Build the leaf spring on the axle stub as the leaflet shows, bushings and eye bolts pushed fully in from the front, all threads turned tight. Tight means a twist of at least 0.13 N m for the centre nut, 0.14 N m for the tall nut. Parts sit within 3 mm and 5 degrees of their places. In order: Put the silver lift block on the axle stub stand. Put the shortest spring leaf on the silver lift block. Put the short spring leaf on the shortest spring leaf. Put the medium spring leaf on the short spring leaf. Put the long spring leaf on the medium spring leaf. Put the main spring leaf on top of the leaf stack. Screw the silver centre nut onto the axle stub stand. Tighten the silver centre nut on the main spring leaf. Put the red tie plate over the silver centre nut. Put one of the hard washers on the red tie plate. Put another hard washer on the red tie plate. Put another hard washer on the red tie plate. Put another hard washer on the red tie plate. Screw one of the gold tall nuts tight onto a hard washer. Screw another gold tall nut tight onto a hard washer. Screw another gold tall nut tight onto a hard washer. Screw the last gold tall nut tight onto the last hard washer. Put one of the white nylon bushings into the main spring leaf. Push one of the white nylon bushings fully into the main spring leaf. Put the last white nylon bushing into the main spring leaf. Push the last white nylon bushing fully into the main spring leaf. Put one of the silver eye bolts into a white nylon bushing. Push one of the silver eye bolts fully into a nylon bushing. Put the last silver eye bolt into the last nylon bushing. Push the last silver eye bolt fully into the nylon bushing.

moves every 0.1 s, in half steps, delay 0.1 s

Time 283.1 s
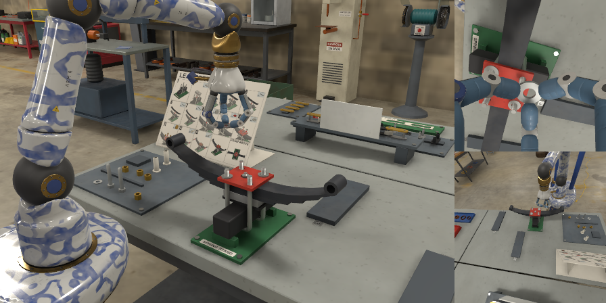C522 R501583492500600501579500561020t500480632i516509632m485508632e431509453

R537570472
R515578487498504500500
R502564496
R498536500500502498500
R498512502
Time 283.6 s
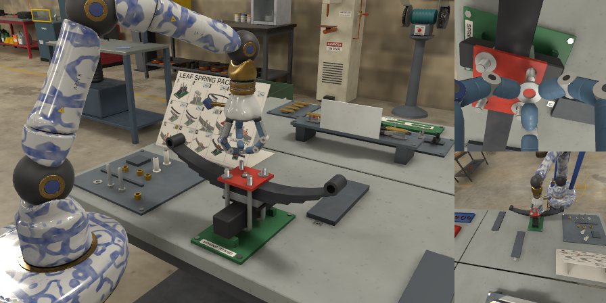C522 R508598487499600499581501558020t500480632i516509632m485508632e438512456

hold
hold
R500514500
R502526500
R502528502
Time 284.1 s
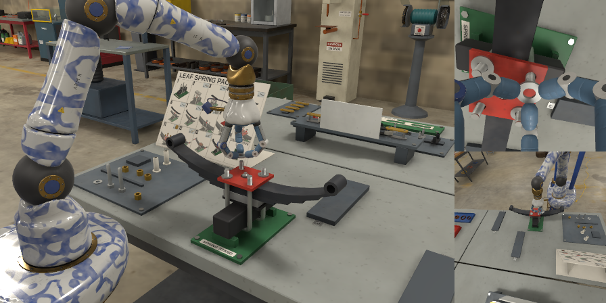C522 R508601487500600500581500558020t500480632i516509632m485508632e438512456

R500520500
hold
R500502500
hold
hold
R500506500
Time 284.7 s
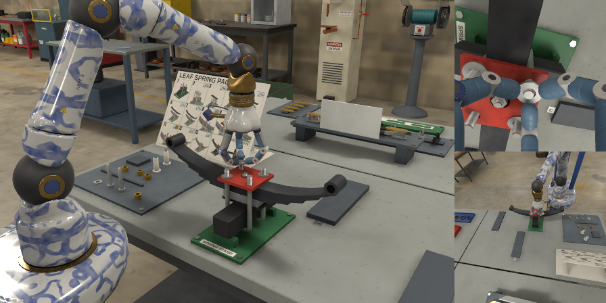C522 R508604487500600500581500558020t500480632i516509632m485508632e439512457

R500514500
R500518500
R500518500i497497498m502499499
Rt500501499i499499499m501500499
Rt500499500i501500500m499500500
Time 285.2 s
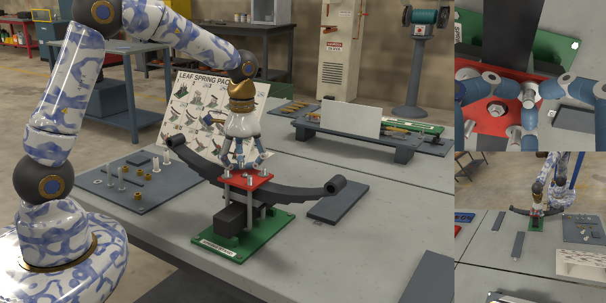C522 R508608487500600500581500558020t500480632i516509632m485508632e440513458

Rt500498500i501501500m499501500
Rt500497500i502501500m498501500
Rt500497500i504502500m495503500
Ri503502500m496503500
hold
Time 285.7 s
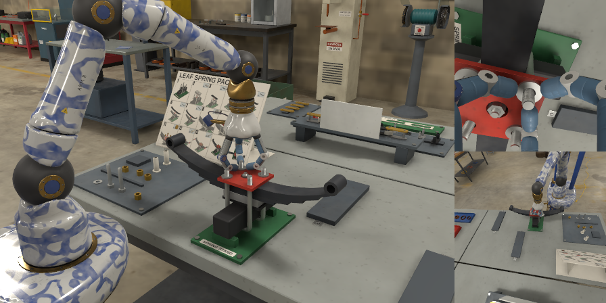C522 R508608487500600500581500558027t500477632i519510632m482510632e440513458

hold
hold
R500478500
R500454500t500498500i502502500m498502500
R496436502500498500500t500497500i503502500m497502500
R489432507500494502500
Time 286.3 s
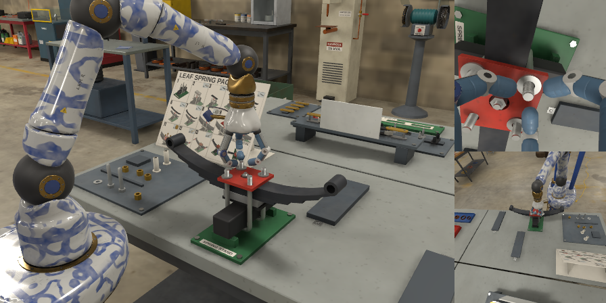C522 R508603487501600500581500558031t500476632i520511632m480512632e439512457

R469434525500492502500
R447442543500490500500
R430464559500490500500
R421488564500492500500
R417504568500492502500
